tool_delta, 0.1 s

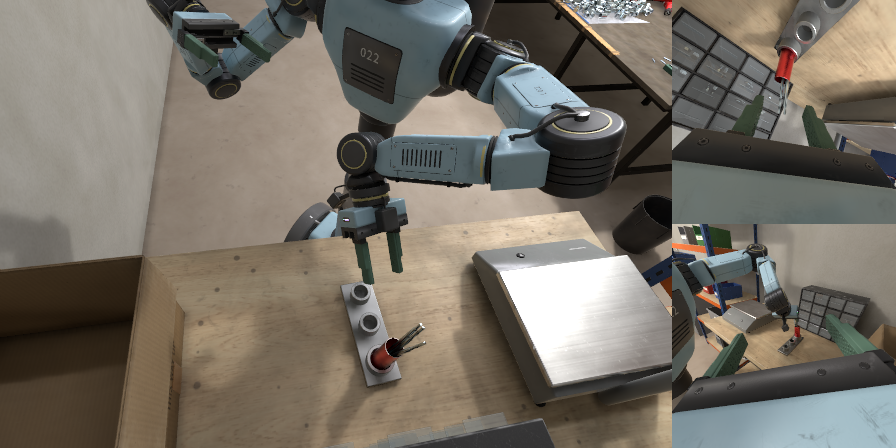R -147 373 623, 73 7 -68, -63 -31 -71, 110. L 123 564 300, 23 67 -70, 85 22 48, 55. Camera 759, 6 82 57, 100 -7 0

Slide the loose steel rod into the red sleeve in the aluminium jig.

R500500500 L504500476499500500506
